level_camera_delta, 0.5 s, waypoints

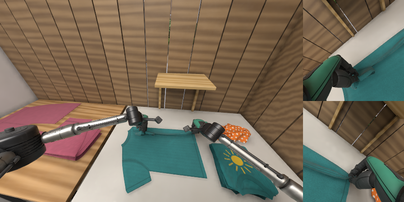R 253 499 424, 2 98 22, 14 -22 97, 0, tips 15 42 124, 22 53 126, 5 51 125, -12 47 122, -28 49 109. L -49 464 413, -1 100 0, -14 0 -99, 0, tips 15 -43 125, 22 -53 126, 2 -47 125, -13 -47 122, -28 -49 110. Base. Camera 1343, -1 54 84, 100 2 0

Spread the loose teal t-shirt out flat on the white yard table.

R499509492504500499500t506538478i497477489m500489494r500501500l500501500 L496534474500500500500t506461477i497525488m503511494l500500500 B500500500
